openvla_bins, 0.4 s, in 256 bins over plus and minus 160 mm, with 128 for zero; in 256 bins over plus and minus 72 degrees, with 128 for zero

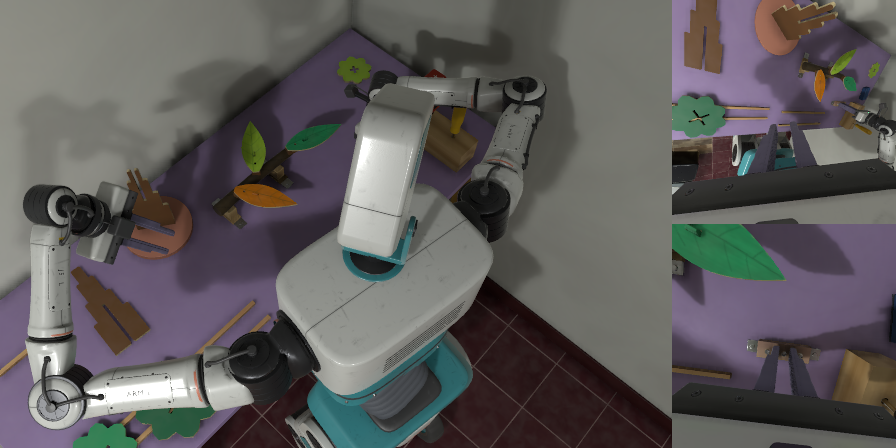R 101 -171 1698, -2 49 87, 68 -63 37, 19. L -323 31 1252, 44 23 87, 30 -95 10, 24. Base. Camera 1422, 2 -49 -87

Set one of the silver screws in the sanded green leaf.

128 127 127 128 128 128 0 128 128 128 128 128 128 47 128 128 128
